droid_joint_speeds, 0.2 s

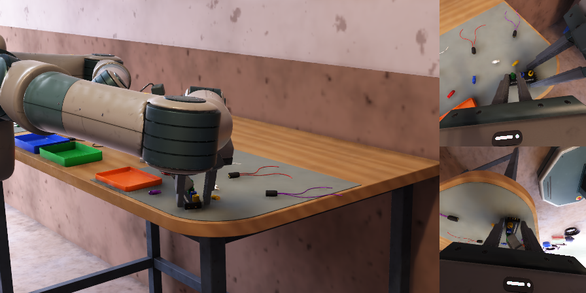R joints -25 88 17 140 90 -55 -14, 409 -317 865, 26 47 -85, -87 49 0, 46. L joints 83 -13 -92 114 -133 96 93, 435 -261 883, 52 -31 -80, -51 -86 0, 20. Torso joints 614. Camera -520 -1438 1333, 65 72 -24, 74 -67 -3

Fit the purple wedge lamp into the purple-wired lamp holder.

[0.15, 0.12, 0.16, 0.03, 0.04, -0.21, 0.78, 0.64, 0.25, 0.00, -0.10, 0.21, 0.10, -0.02, -0.48, 0.84, 0.001]
